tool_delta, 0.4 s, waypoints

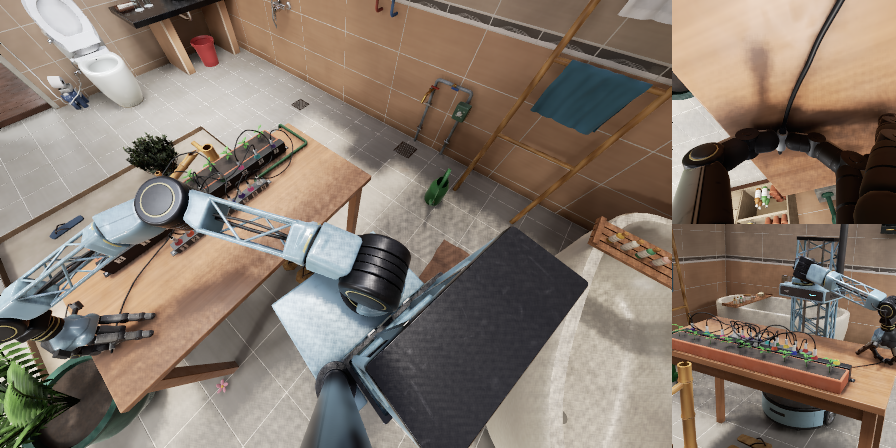R -719 826 18, 17 97 -16, 89 -8 45, 6, tips 0 -18 157, 30 121 161, 0 11 158, -30 119 162. Base. Camera 831, 0 87 49, 100 0 0

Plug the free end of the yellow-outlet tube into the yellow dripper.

R493503473500500500494t500515492i500488509m500479488r500487509 B500500500
